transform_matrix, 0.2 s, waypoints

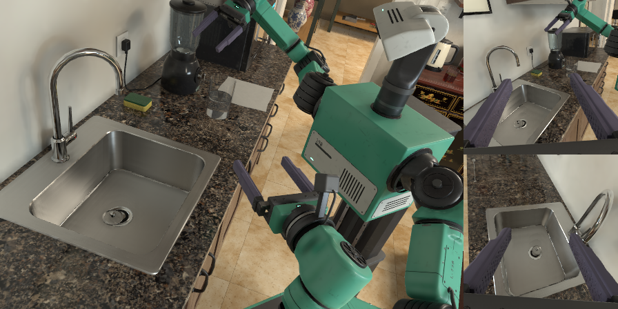R 256 -480 594, 80 29 -52, 40 -91 12, 80. L 407 58 601, -16 -98 -8, -99 16 0, 80. Camera 756 440 992, -47 -65 -60, -87 47 18
right matrix: 0.444 0.401 0.802 0.256 0.303 -0.909 0.287 -0.480 0.843 0.116 -0.525 0.594; gripper: 0.080
left matrix: -0.012 -0.987 -0.162 0.407 -0.080 0.162 -0.984 0.058 0.997 0.002 -0.081 0.601; gripper: 0.080

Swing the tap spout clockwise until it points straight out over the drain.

right matrix: 0.523 0.275 0.806 0.291 0.217 -0.958 0.187 -0.503 0.824 0.077 -0.561 0.559
left matrix: -0.012 -0.987 -0.162 0.408 -0.079 0.162 -0.984 0.058 0.997 0.001 -0.080 0.600
